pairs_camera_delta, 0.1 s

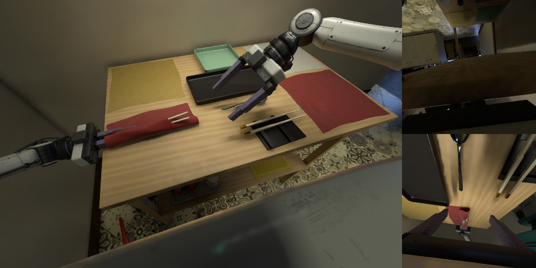R 75 -105 492, -68 58 46, 29 78 -55, 126. L -218 -5 503, 95 -25 17, -30 -77 56, 15. Base. Head -17 54. Camera 422, 0 -58 -81

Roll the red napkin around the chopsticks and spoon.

R: position x=+0 y=+0 z=+0 | L: position x=+0 y=-1 z=+2 rotation rx=+0.0 ry=-0.4 rz=+0.3 grip=+15 | base forward=+0 left=+0 turn_left=+0.0
